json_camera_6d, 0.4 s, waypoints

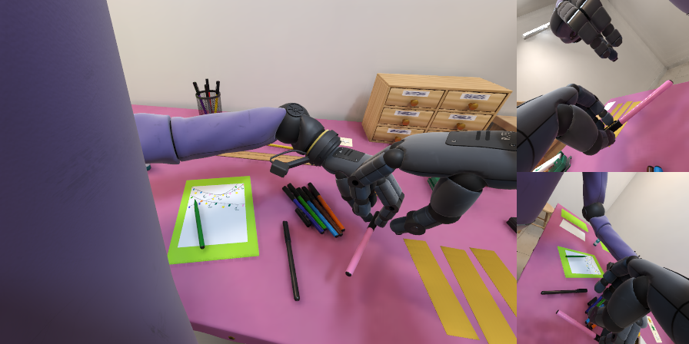R 137 44 233, -16 71 69, -72 -56 41, 21, tips 17 22 105, 26 59 107, 7 59 107. L 182 66 336, 42 88 23, -65 11 76, 6, tips 17 -28 105, 26 -50 106, 7 -50 106. Camera 1068, 0 -80 -60
{"right": {"position": [0.137, 0.044, 0.233], "rotation": [-0.674, 0.435, -0.597, -0.722, -0.558, 0.408], "gripper": 0.021, "thumb": [0.017, 0.022, 0.105], "index": [0.026, 0.059, 0.107], "middle": [0.007, 0.059, 0.107]}, "left": {"position": [0.182, 0.066, 0.336], "rotation": [-0.641, 0.461, -0.613, -0.645, 0.109, 0.756], "gripper": 0.006, "thumb": [0.017, -0.028, 0.105], "index": [0.026, -0.050, 0.106], "middle": [0.007, -0.050, 0.106]}}

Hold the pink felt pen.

{"right": {"position": [0.135, 0.039, 0.245], "rotation": [-0.674, 0.440, -0.594, -0.723, -0.559, 0.406], "gripper": 0.021, "thumb": [0.017, 0.021, 0.105], "index": [0.026, 0.059, 0.107], "middle": [0.007, 0.059, 0.107]}, "left": {"position": [0.183, 0.067, 0.336], "rotation": [-0.655, 0.461, -0.599, -0.621, 0.123, 0.774], "gripper": 0.000, "thumb": [0.016, -0.032, 0.104], "index": [0.026, -0.048, 0.106], "middle": [0.007, -0.049, 0.106]}}
